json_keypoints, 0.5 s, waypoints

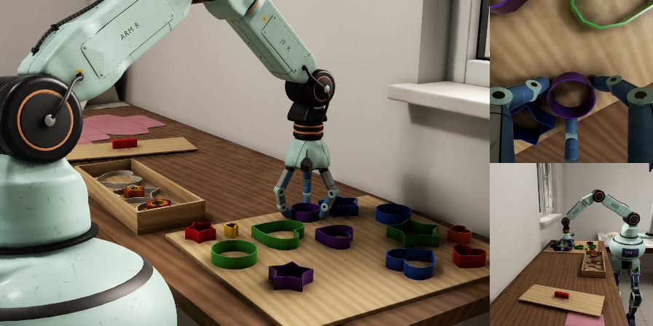R 93 -580 869, 0 1 -100, 94 35 0, 66, tips 0 -41 147, 36 20 147, -36 21 146. Base. Camera -955 249 1325, 81 -53 -26, -54 -84 0
{"arm": {"points": [93.0, -581.3, 988.5, 52.8, -595.3, 868.4, 133.2, -565.1, 868.6], "thumb": [0.0, -40.6, 146.6], "index": [35.5, 20.1, 146.8], "middle": [-35.8, 20.8, 146.4]}, "base": [0.0, 0.0, 0.000]}

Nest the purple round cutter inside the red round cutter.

{"arm": {"points": [92.9, -581.2, 990.6, 63.5, -591.3, 870.5, 122.1, -568.7, 870.7], "thumb": [0.0, -34.6, 145.7], "index": [29.0, 16.8, 145.9], "middle": [-30.1, 18.0, 145.5]}, "base": [-0.1, 0.0, 0.000]}
